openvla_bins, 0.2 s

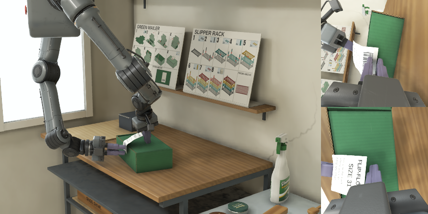R -56 136 2042, 7 79 61, 87 -35 35, 0. L -159 179 2026, 99 7 9, -9 97 23, 13. Base. Camera 695, 0 -97 -23

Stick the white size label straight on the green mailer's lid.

112 130 121 128 128 128 1 128 128 128 127 129 128 41 128 128 128
